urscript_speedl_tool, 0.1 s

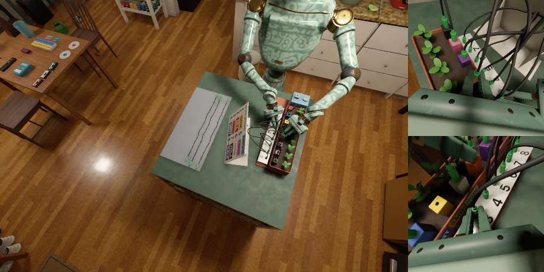R 378 1150 595, 24 69 -68, -95 2 -31, 12. L 400 1088 496, -63 71 -32, -45 0 89, 12. Base. Camera 2093, -8 90 42, 100 9 0

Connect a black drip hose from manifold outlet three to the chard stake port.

speedl(in_tool([-0.019, 0.000, 0.017, 0.00, 0.00, 0.00]), a=5) # right
rq_move(254) # right
speedl(in_tool([0.000, 0.000, 0.000, 0.00, 0.00, 0.00]), a=5) # left
rq_move(255) # left
set_base([0.000, 0.000, 0.00])
